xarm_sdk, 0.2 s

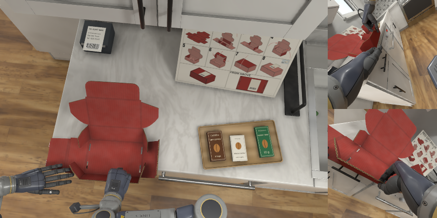R 422 -27 962, 13 0 -99, 99 -1 13, 0, tips 14 36 124, 18 48 124, 5 49 125, -10 43 56, -22 42 51. L 374 236 894, 9 -26 -96, -31 91 -27, 29, tips 55 -104 74, 27 -144 97, 5 -153 102, -18 -145 97, -40 -121 88. Base. Camera 381 -195 1990, 30 3 -95, 11 -99 1
right.set_servo_cartesian([422.2, -27.4, 961.9, 172.8, 0.0, 89.2])
right.set_gripper_position(0)
right.move_thumb(13.5, 35.6, 124.0)
right.move_index(18.1, 48.0, 123.8)
right.move_middle(5.4, 48.8, 124.7)
right.move_ring(-10.0, 43.3, 55.7)
right.move_little(-22.0, 42.1, 50.8)
left.set_servo_cartesian([374.3, 235.7, 894.1, -164.1, 0.3, -161.0])
left.set_gripper_position(261)
left.move_thumb(55.0, -103.9, 74.3)
left.move_index(26.9, -143.6, 96.8)
left.move_middle(4.6, -153.1, 102.4)
left.move_ring(-17.7, -144.5, 96.9)
left.move_little(-39.6, -120.7, 88.1)
base.move(0.0, 0.0, 0.0)

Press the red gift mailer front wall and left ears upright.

right.set_servo_cartesian([422.7, -27.4, 960.9, 173.0, 0.0, 89.1])
right.move_thumb(16.1, 62.0, 112.4)
right.move_index(19.1, 36.0, 117.8)
right.move_middle(4.4, 34.8, 115.7)
right.move_ring(-10.4, 42.7, 55.9)
right.move_little(-21.5, 41.7, 51.1)
left.set_servo_cartesian([396.3, 228.9, 896.5, -164.1, -0.1, -163.5])
left.set_gripper_position(262)
left.move_thumb(55.3, -103.8, 74.3)
left.move_index(26.9, -144.2, 96.2)
left.move_middle(4.6, -153.2, 102.2)
left.move_ring(-18.1, -144.8, 97.6)
left.move_little(-40.2, -122.9, 84.9)
base.move(0.0, 0.1, 0.0)
